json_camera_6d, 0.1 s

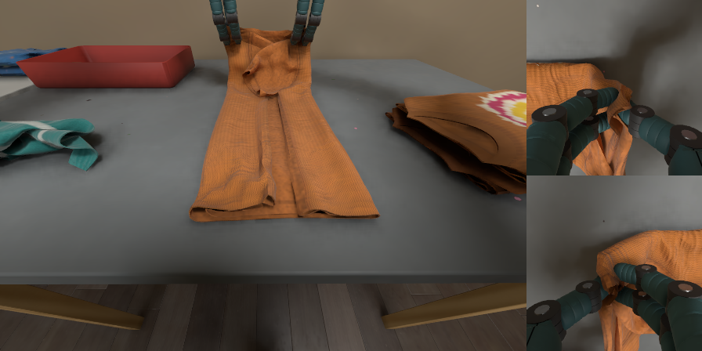R 74 -281 351, -6 51 86, -1 86 -51, 0, tips 0 -9 145, 12 7 145, -12 5 146. L -63 -279 348, 6 52 85, -3 -85 52, 0, tips 0 10 145, 12 -4 146, -12 -3 146. Base. Head 0 45. Camera 951, 0 -71 -71
{"right": {"position": [0.074, -0.281, 0.351], "rotation": [0.998, 0.041, 0.047, -0.011, 0.860, -0.511], "gripper": 0.000, "thumb": [0.000, -0.009, 0.145], "index": [0.012, 0.007, 0.145], "middle": [-0.012, 0.005, 0.146]}, "left": {"position": [-0.063, -0.279, 0.348], "rotation": [-0.998, 0.059, 0.035, -0.032, -0.853, 0.521], "gripper": 0.000, "thumb": [0.000, 0.010, 0.145], "index": [0.012, -0.004, 0.146], "middle": [-0.012, -0.003, 0.146]}, "base": [0.000, 0.000, 0.000], "head": [-0.001, 0.786]}

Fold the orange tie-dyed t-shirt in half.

{"right": {"position": [0.075, -0.279, 0.351], "rotation": [0.998, 0.041, 0.047, -0.012, 0.860, -0.510], "gripper": 0.000, "thumb": [0.000, 0.024, 0.123], "index": [0.012, -0.016, 0.133], "middle": [-0.012, -0.019, 0.132]}, "left": {"position": [-0.063, -0.278, 0.349], "rotation": [-0.998, 0.059, 0.036, -0.032, -0.853, 0.521], "gripper": 0.000, "thumb": [0.000, -0.021, 0.124], "index": [0.012, 0.020, 0.132], "middle": [-0.012, 0.022, 0.131]}, "base": [0.000, 0.000, 0.000], "head": [-0.001, 0.786]}
